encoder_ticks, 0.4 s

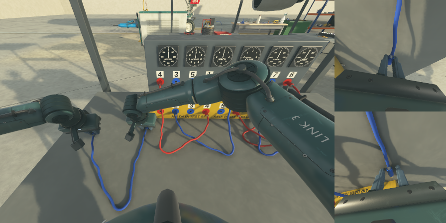R joints 98 -11 -118 71 81 -65 94, 525 97 16, 42 -5 -91, 12 99 0, 31. L joints 88 69 -96 122 62 -72 68, 461 301 55, 42 7 -90, -17 99 -1, 14. Torso joints 361. Base. Head 0 40. Camera 115 0 449, 77 0 -64, 0 -100 0
3169,1928,709,2858,2971,1308,3119,31,3050,2837,950,3434,2751,1226,2817,14,361,0,0,2048,2049,2498

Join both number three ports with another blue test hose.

3166,1928,708,2854,2969,1311,3117,0,3050,2837,950,3434,2751,1226,2817,0,361,0,0,2048,2048,2498
